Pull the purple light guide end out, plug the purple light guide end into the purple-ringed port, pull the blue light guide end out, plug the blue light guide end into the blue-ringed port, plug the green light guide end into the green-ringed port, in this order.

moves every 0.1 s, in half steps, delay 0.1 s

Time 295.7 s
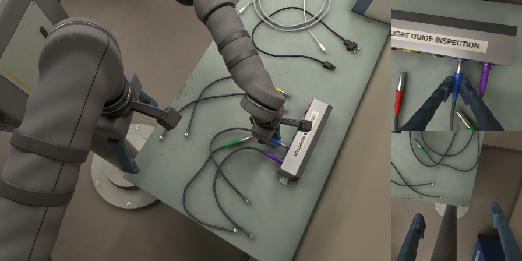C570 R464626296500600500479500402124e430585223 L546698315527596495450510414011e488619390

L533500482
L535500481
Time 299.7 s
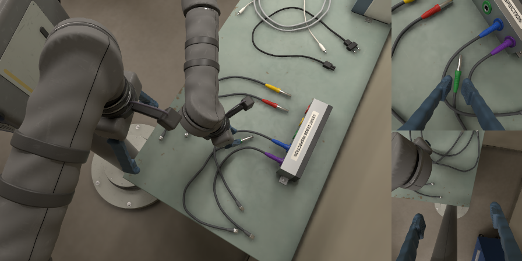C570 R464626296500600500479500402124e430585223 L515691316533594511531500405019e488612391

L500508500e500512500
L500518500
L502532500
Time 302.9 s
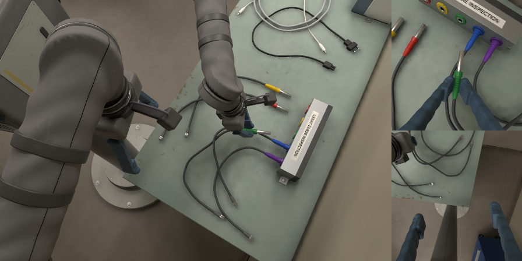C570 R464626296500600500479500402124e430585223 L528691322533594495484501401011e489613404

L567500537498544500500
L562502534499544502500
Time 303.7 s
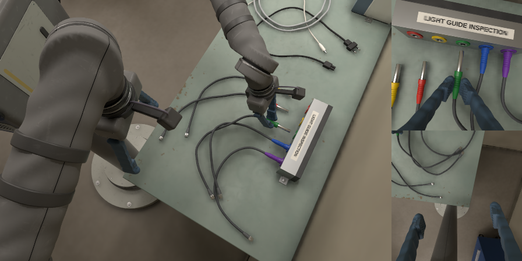C570 R464626296500600500479500402124e430585223 L545696330528595484450500413011e489617414

hold
L501500498
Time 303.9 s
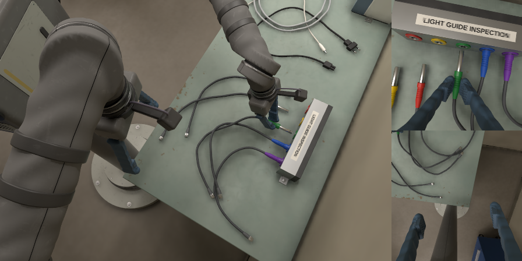C570 R464626296500600500479500402124e430585223 L546697329528594484450500413011e489618413

hold
hold
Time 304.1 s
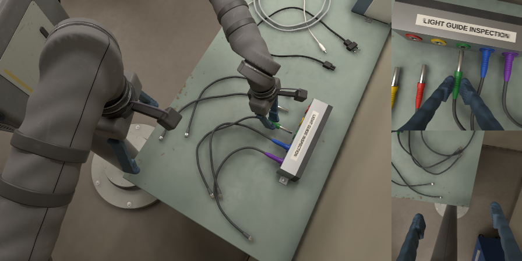C570 R464626296500600500479500402124e430585223 L546697329528594484450500413011e489618412

L505500497502500501500
L509498494503502503500
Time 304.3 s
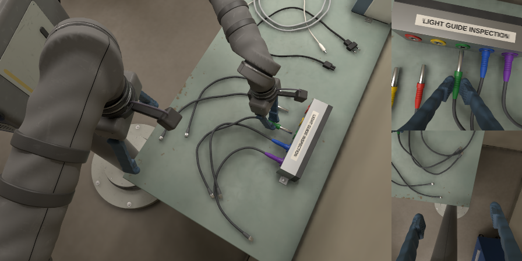C570 R464626296500600500479500402124e430585223 L546697329528595484450500413011e489618412

L513498493
L513498493
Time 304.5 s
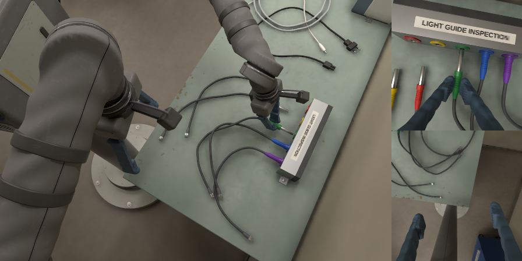C570 R464626296500600500479500402124e430585223 L547697328527595484450500413011e489618411

L509500496
hold
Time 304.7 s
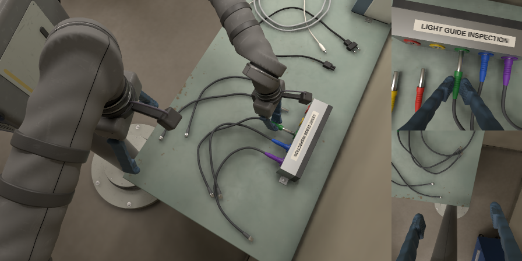C570 R464626296500600500479500402124e430585223 L548697328527595485450500414011e489618409

hold
hold
hold
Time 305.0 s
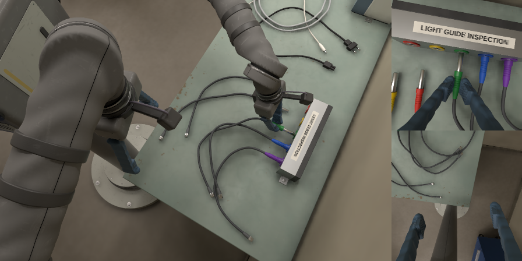C570 R464626296500600500479500402124e430585223 L548697328527595485450500414011e489618408

L507500496
L517500492
L523500486
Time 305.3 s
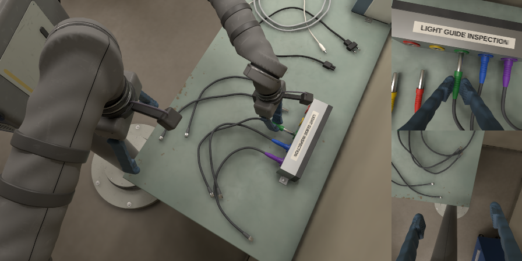C570 R464626296500600500479500402124e430585223 L549697327527595485450500414011e489618407

L527500485
L529498483
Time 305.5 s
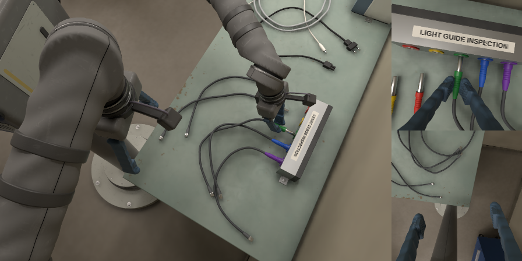C570 R464626296500600500479500402124e430585223 L550697327527595485450500414011e489618406

L535498481
L533498482
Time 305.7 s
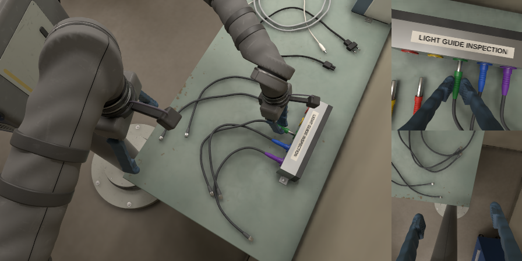C570 R464626296500600500479500402124e430585223 L553697325525596485450500414011e489619402

L533498482
L521500487
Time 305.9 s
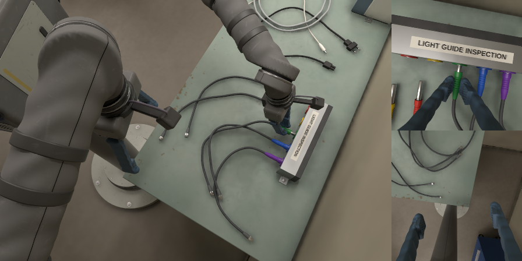C570 R464626296500600500479500402124e430585223 L554697324526595485450500414010e489619400

hold
L502500500
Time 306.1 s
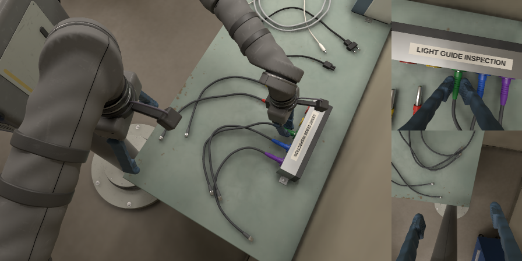C570 R464626296500600500479500402124e430585223 L556697323526595485450500414010e489620397

L497500503
hold
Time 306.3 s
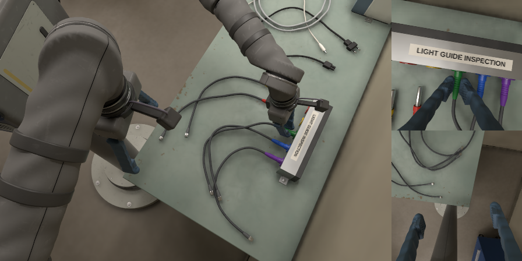C570 R464626296500600500479500402124e430585223 L556697323526595485450500414010e489620398

hold
hold
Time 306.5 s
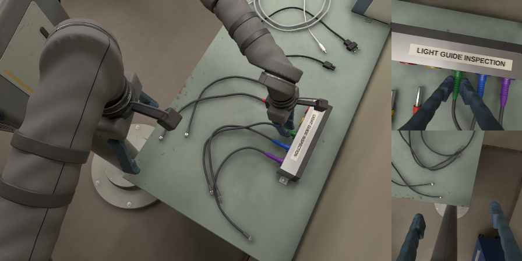C570 R464626295500600500479500402124e430585223 L556697323527595484450500414010e489619399

L500500500500500500500
hold
hold
hold
L500500500500500500517
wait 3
